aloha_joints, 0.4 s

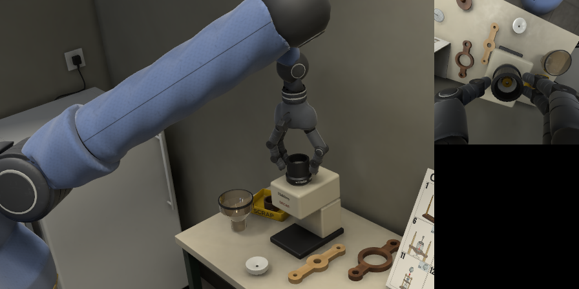R joints -8 119 -7 110 -64 22 51, 556 -690 243, 0 1 -100, 43 90 1, 62, tips 0 -43 177, 15 41 178, -15 42 178. Torso joints 667. Camera -823 -811 1008, 87 21 -45, 17 -98 -12
[-0.144, 2.082, -0.122, 1.922, -1.120, 0.376, 0.891, 0.41, 0.000, -0.043, 0.177, 0.015, 0.041, 0.178, -0.015, 0.042, 0.178, 0.667]

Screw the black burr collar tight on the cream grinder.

[-0.163, 2.142, -0.163, 1.928, -1.038, 0.405, 0.156, 0.41, 0.000, -0.043, 0.177, 0.015, 0.041, 0.178, -0.015, 0.042, 0.178, 0.667]
